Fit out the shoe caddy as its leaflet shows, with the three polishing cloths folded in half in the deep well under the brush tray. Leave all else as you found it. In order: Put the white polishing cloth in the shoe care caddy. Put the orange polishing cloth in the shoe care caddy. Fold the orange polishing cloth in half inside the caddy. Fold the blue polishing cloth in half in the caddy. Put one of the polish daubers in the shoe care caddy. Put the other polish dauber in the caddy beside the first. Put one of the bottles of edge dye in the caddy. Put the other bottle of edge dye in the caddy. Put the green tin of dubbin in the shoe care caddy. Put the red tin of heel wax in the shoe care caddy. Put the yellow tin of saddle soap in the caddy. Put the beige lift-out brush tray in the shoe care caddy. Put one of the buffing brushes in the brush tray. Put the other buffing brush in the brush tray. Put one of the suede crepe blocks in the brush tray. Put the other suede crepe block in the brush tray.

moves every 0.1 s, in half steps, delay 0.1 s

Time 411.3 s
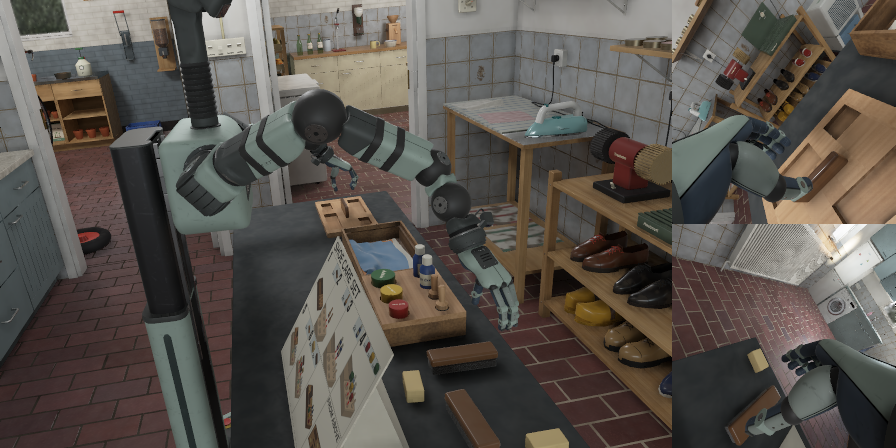C523 R557631455501600500549500413076t513495605i518584605m503584605r489584602e487546478 L492652691500600499401500484044t513489605i518432606m503432605r490432602e401601682

L496518510
L497510506
L499504501
hold
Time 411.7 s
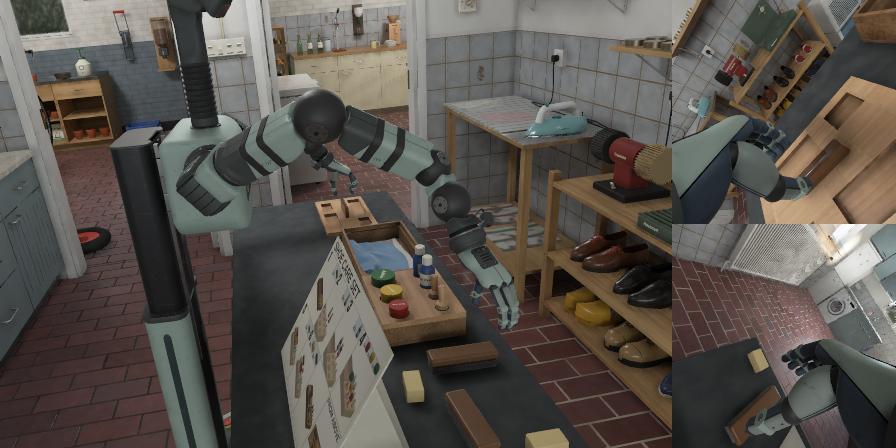C523 R557631455501600500549500413076t513495605i518584605m503584605r489584602e487546478 L491657695500600499401500483044t513489605i518432606m503432605r490432602e401601681

hold
hold
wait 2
L497498494
hold
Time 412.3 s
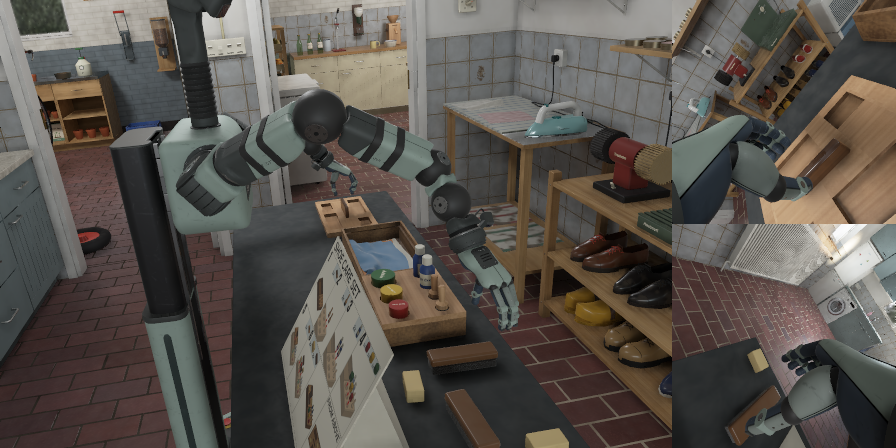C523 R557631455501600500549500413076t513495605i518584605m503584605r489584602e487546478 L491657695500600500401500483044t513489605i518432606m503432605r490432602e401601681

hold
hold
L499500499
L499504499
L499510499
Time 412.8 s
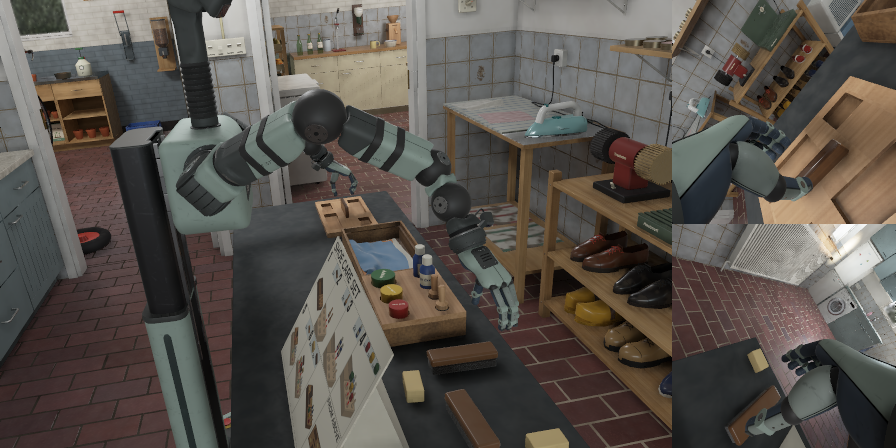C523 R557631455501600500549500413076t513495605i518584605m503584605r489584602e487546478 L491657694500600499401500483044t513489605i518432606m503432605r490432602e401601681

L497516497
L497522497
L497526497
L499524499
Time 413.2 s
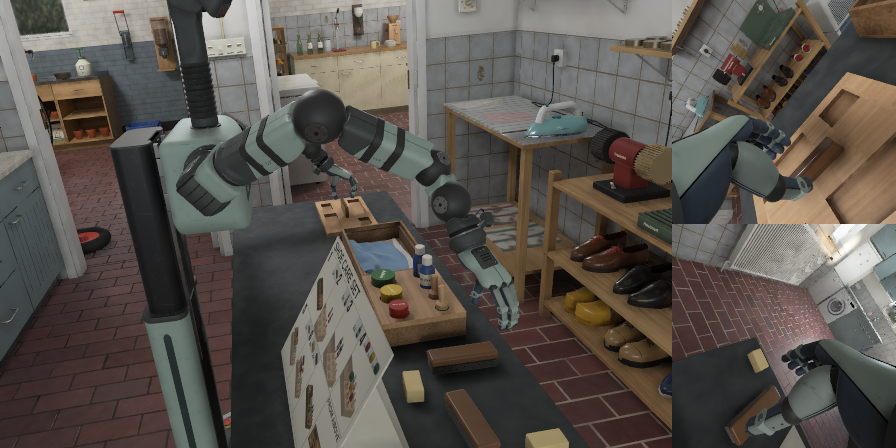C523 R557631455501600500549500413076t513495605i518584605m503584605r489584602e487546478 L491661694500600499401500483044t513489605i518432606m503432605r490432602e400602681

L499522499e504510499
L499522499
L497522497
L499518499
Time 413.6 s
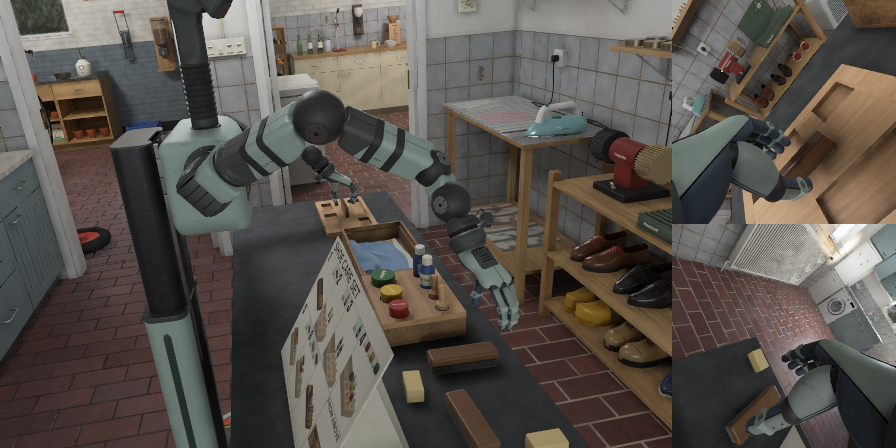C523 R557631455500600500549500413076t513495605i518584605m503584605r489584602e487546478 L491667694500600499401500483044t513489605i518432606m503432605r490432602e401604681

L497514500
L497508500
L497504497
hold
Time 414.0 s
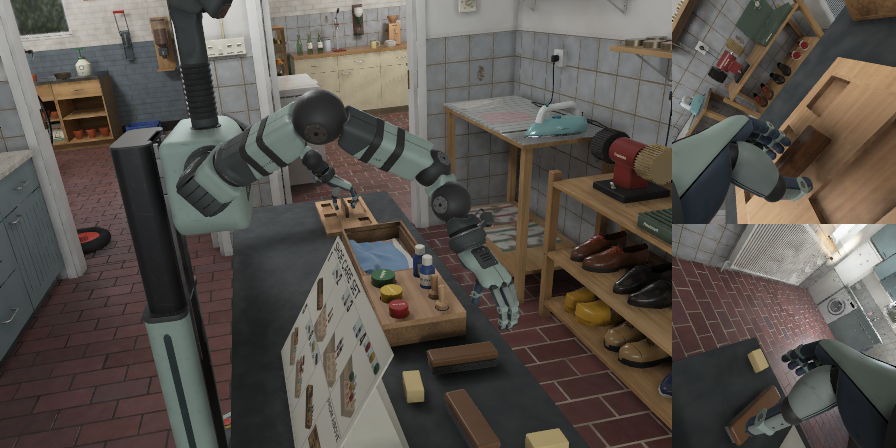C523 R557631455501600500549500413076t513495605i518584605m503584605r489584602e487546478 L491670694500600500401500483044t513489605i518432606m503432605r490432602e401604681

hold
L499498499
hold
Lt500498500i500502500m500502500r500502500
Lt500495500i500505500m500505500r500505500
Li500505500m500505500
Lt500495500i500505500m500505500r500505500
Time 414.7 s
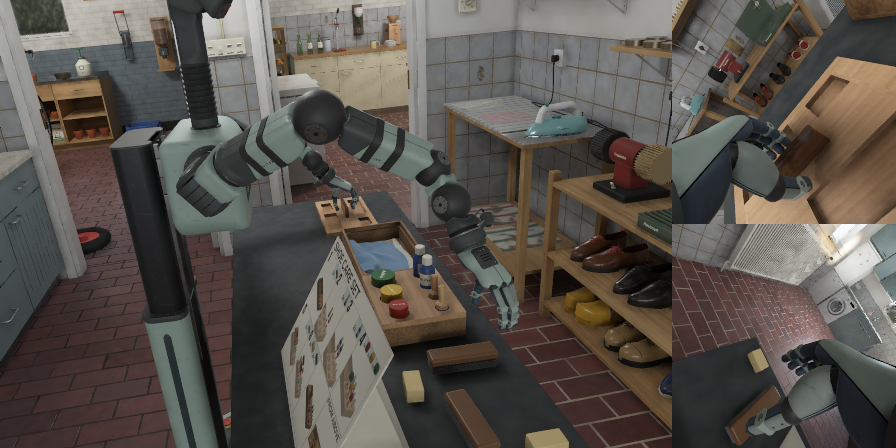C523 R557631455501600500549500413076t513495605i518584605m503584605r489584602e487546478 L491671694500600499401500483041t513487605i518434606m503434605r490434602e401604681

Lt500496500i500506500m500505500r500505500
Lt500495500i500506500m500505500r500505500
Li500506500m500505500r500505500
Lt500495500i500506500m500505500r500505500
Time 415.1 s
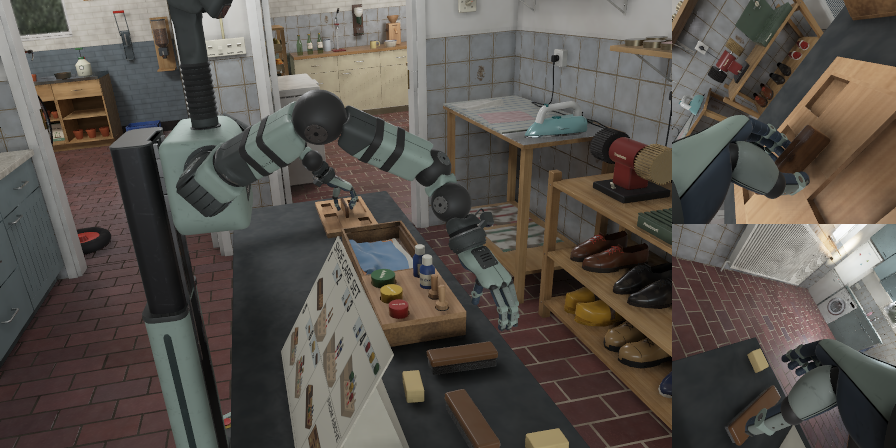C523 R557631455501600500549500413076t513495605i518584605m503584605r489584602e487546478 L491671694500600500401500483029t513482605i517441606m503440605r490440602e401604681

Lt500495500i500506500m500505500r500505500
Lt500495500i500506500m500505500r500505500
Lt500495500i500507500m500505500r500505500
Lt500495500i500507500m500505500r500505500
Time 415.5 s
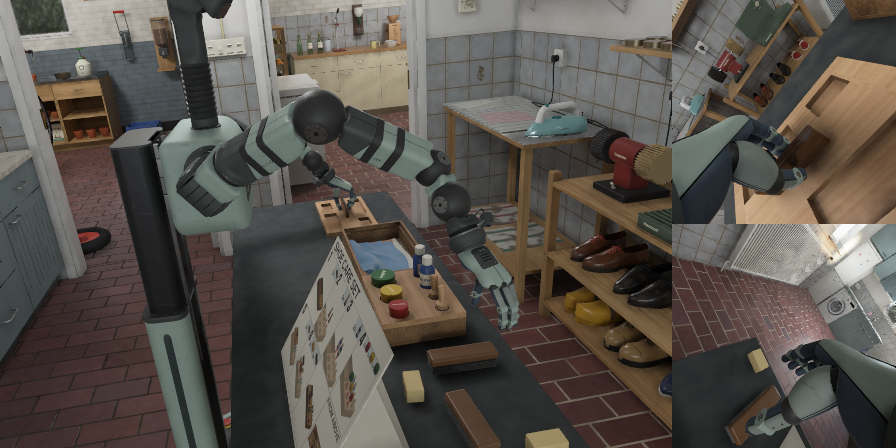C523 R557631455501600500549500413076t513495605i518584605m503584605r489584602e487546478 L491671694500600500401500483019t513477605i517447606m503445605r490445602e401604681

Lt499495500i500507500m500505500r500505500
Lt499494500i500502499m500505500r500505500
Lt500499500m500505500r500505500
Lt500492498i500508498m500502499
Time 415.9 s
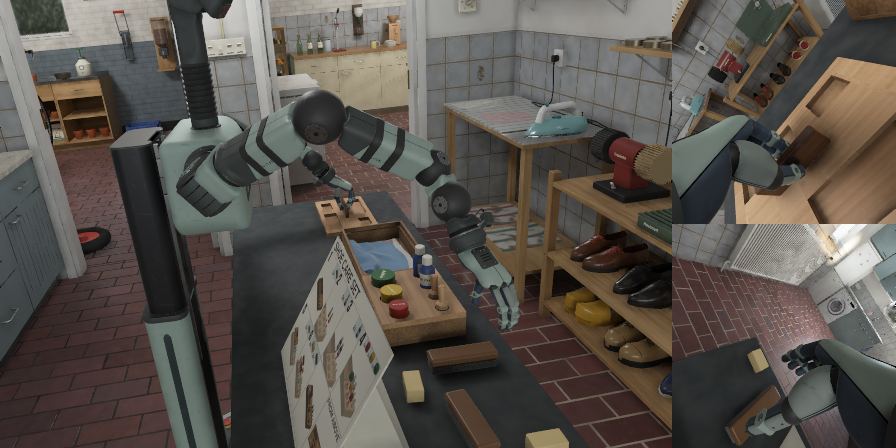C523 R557631455501600500549500413076t513495605i518584605m503584605r489584602e487546478 L492671694500600500401500483009t513473605i518452607m503451606r490451602e401604681

Lt502479492i499516495m500505497r500503499
L496500498t504468484i498522491m501508495r500505498
Lt504465482i497524489m501509495r501506497
Li497524488m501510495
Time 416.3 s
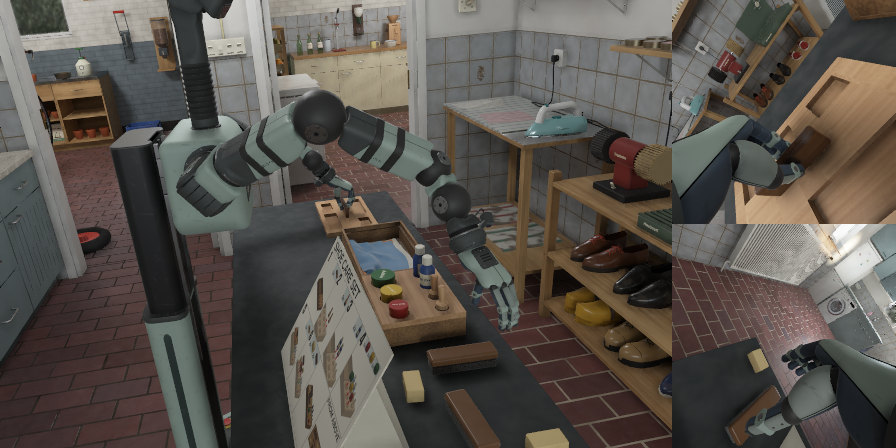C523 R557631455500600500549500413076t513495605i518584605m503584605r489584602e487546478 L492671694500600500401500483006t513472605i518453607m504453605r489453603e401604681

Lt504466482
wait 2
L496498498
L496496498
L496492498
L497488497
L500484497
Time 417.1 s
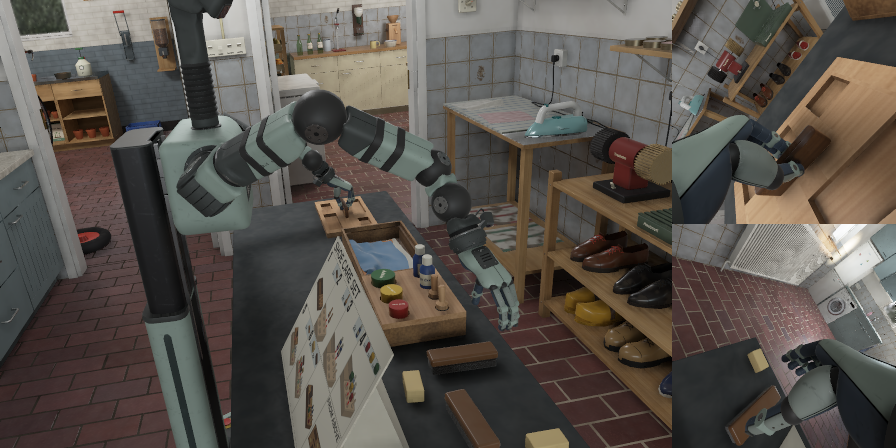C523 R557631455500600500549500413076t513495605i518584605m503584605r489584602e487546478 L491671694500600499401500483006t513472605i518454607m505453605r490453602e401604681

L501478499
L499474499
L499470499
L499470499
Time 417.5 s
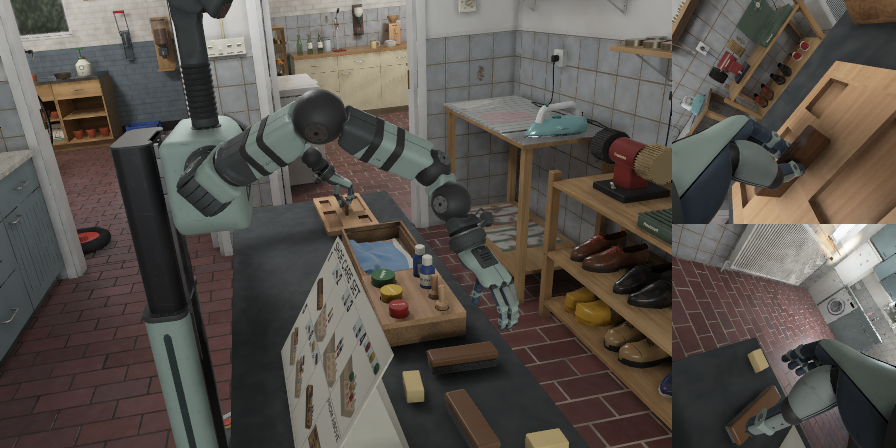C523 R557631455500600500549500413076t513495605i518584605m503584605r489584602e487546478 L491668694500600499401500483006t513472605i518454607m505453605r490454602e401603681

L500470497
L497476497
L497482497
hold
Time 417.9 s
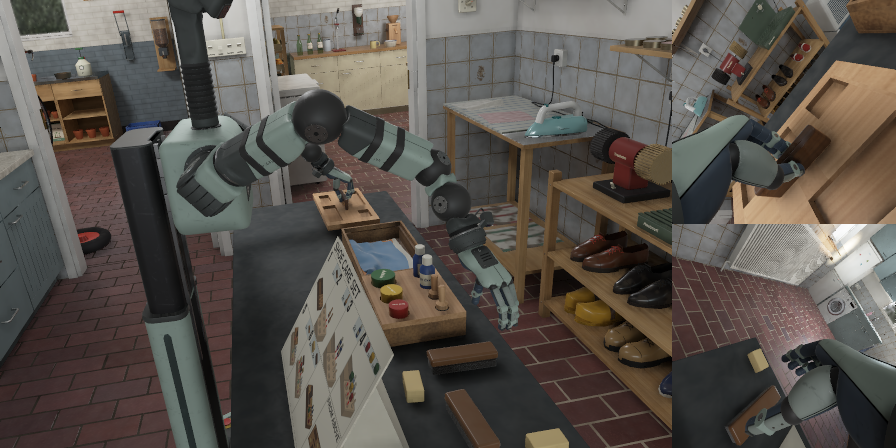C523 R557631455501600500549500413076t513495605i518584605m503584605r489584602e487546478 L491663694500600499401500483006t513472605i518454607m505453605r490454602e400602681

Lm499508496
L499494499
hold
hold
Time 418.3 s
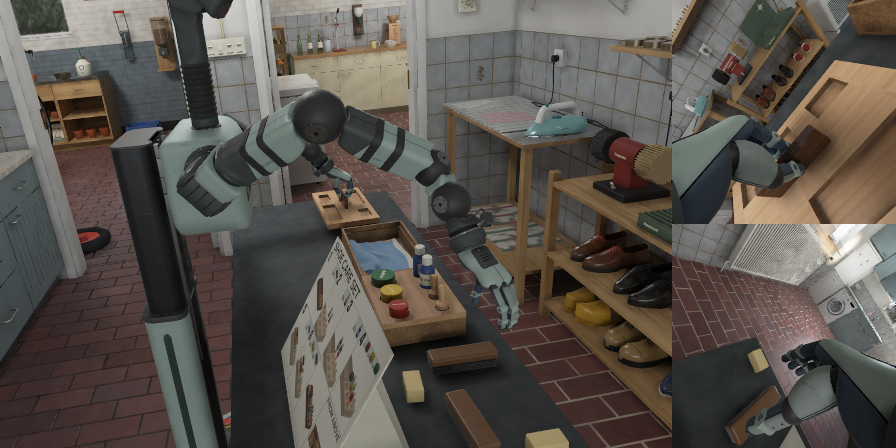C523 R557631455500600500549500413076t513495605i518584605m503584605r489584602e487546478 L491662694500600499401500483006t513472605i518454607m503453605r490454602e400602681

L499490496
L499486496
L497480497
L497474497500502500500
